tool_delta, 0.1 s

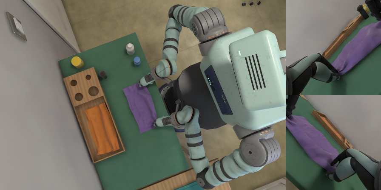R 7 1145 180, -10 99 -4, -93 -11 -35, 10, tips 13 23 104, 13 56 105, 6 36 62. L 65 1145 -16, -29 95 -10, 90 31 30, 0, tips 12 -30 105, 14 -43 105, 5 -38 53. Base. Camera 1165, 0 99 11, 100 0 0

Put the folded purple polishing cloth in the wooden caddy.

R500499507500500500499t500501500i500498500 L500500500500500500501t501484494i503514494m500500500 B500500500
